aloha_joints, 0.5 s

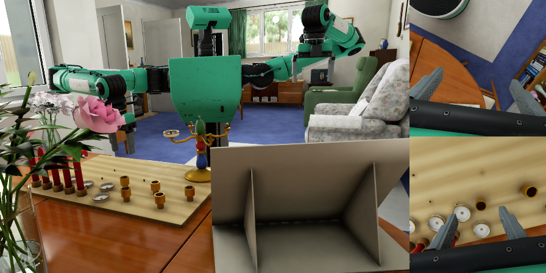R joints 99 51 -98 108 99 -88 81, 545 -243 152, -7 3 -100, 42 91 0, 68. L joints 11 108 17 126 122 -101 41, 352 406 344, 0 0 -100, 0 100 0, 110. Torso joints 475. Base. Camera 1427 134 427, -96 -11 -26, -10 99 -5
[0.195, 1.891, 0.301, 2.206, 2.132, -1.758, 0.708, 1.00, 1.724, 0.886, -1.714, 1.882, 1.726, -1.527, 1.414, 0.61, 0.475, 0.000, 0.000, 0.000]

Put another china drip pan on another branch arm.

[0.195, 1.890, 0.299, 2.207, 2.130, -1.758, 0.708, 1.00, 1.637, 0.984, -1.795, 1.843, 1.558, -1.394, 1.661, 0.61, 0.476, 0.000, 0.000, 0.000]
